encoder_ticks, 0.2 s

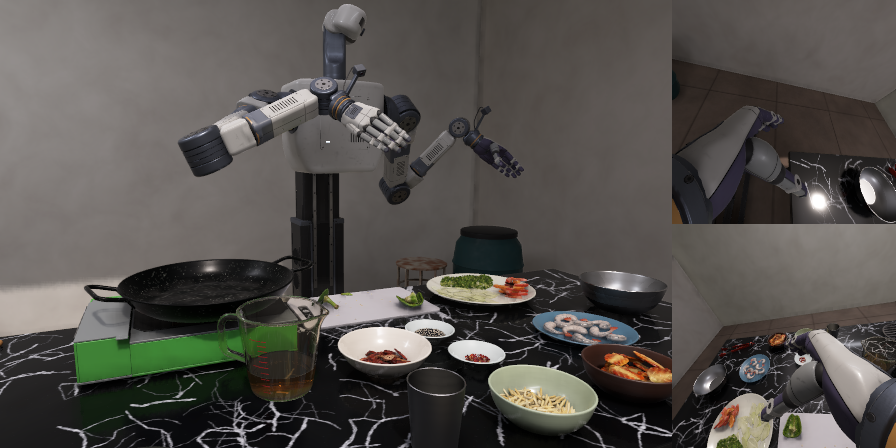R joints 63 40 -58 142 -145 84 -62, 453 -13 414, 22 73 -65, 97 -26 3, 96, tips 15 -12 123, 21 106 124, 4 106 125, -13 107 122, -28 104 102. L joints -38 13 92 139 54 -85 80, 167 595 335, 77 2 -64, 21 -96 21, 96, tips 15 12 123, 21 -106 124, 4 -106 125, -13 -107 122, -28 -104 102. Torso joints 766. Base. Camera 1426 -584 393, -91 39 -15, 39 92 -1
2770,2501,1389,3662,400,3001,1345,96,15,-12,123,21,106,124,4,106,125,-13,107,122,-28,104,102,1611,2196,3097,3635,2657,1076,2963,96,15,12,123,21,-106,124,4,-106,125,-13,-107,122,-28,-104,102,766,0,0,2048

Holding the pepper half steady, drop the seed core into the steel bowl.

2770,2500,1388,3663,400,3001,1345,96,15,-12,123,20,106,124,4,100,125,-13,104,122,-28,104,102,1610,2196,3097,3634,2657,1076,2963,96,15,12,123,21,-106,124,4,-106,125,-13,-107,122,-28,-104,102,766,0,0,2048
